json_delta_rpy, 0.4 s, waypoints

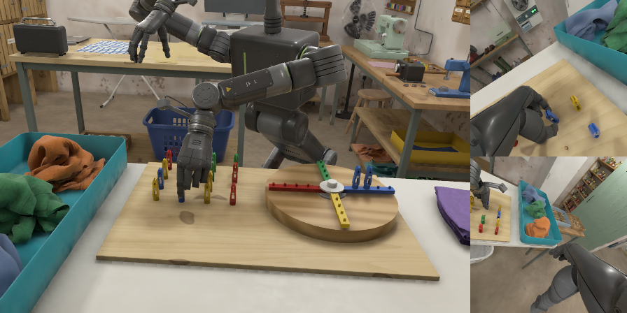R 437 -186 273, 0 0 -100, 100 0 0, 96, tips 15 -12 123, 21 106 124, 4 106 125, -13 107 122, -28 104 102. L 687 190 47, 9 -13 -99, -81 -59 0, 13, tips 15 -26 124, 15 -66 126, 7 -43 74, -10 -40 66, -21 -39 60. Base. Camera 1253 773 510, -72 -55 -42, -62 78 4

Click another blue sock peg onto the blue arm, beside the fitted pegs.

{"right": {"position": {"x": -0.4, "y": -0.3, "z": 0.2}}, "left": {"position": {"x": 0.0, "y": -0.1, "z": -11.5}, "rotation": {"roll": 0.0, "pitch": -0.1, "yaw": 0.0}, "grip": 0.03, "thumb": {"thumb_x": 0.1, "thumb_y": -6.4, "thumb_z": 0.0}, "index": {"index_x": 1.2, "index_y": 9.6, "index_z": 0.1}, "middle": {"middle_x": -0.1, "middle_y": -0.1, "middle_z": 0.2}, "ring": {"ring_x": -0.1, "ring_y": -0.1, "ring_z": -0.5}, "little": {"little_x": 0.3, "little_y": 0.1, "little_z": 0.0}}}
